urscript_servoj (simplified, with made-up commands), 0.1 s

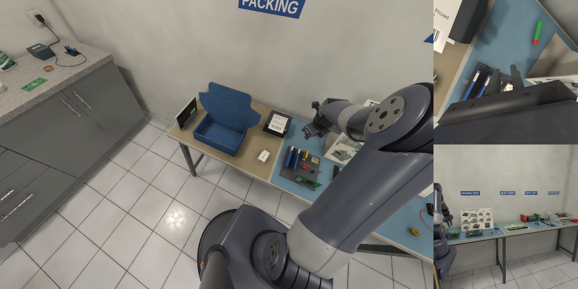R joints -10 40 82 -10 43 -41, 593 71 902, 28 -7 -96, 80 -53 27, 23. Torso joints 469. Base. Head 36 58. Camera -3 194 1480, 43 31 -85, 59 -81 0
servoj([-0.1807, 0.6973, 1.4395, -0.1736, 0.7458, -0.7069])
rq_move(202)
set_torso([0.469])
set_base([0.000, 0.000, 0.0000])
set_head([0.6295, 1.0123])

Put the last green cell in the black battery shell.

servoj([-0.1643, 0.8174, 1.2512, -0.1896, 0.8334, -0.5614])
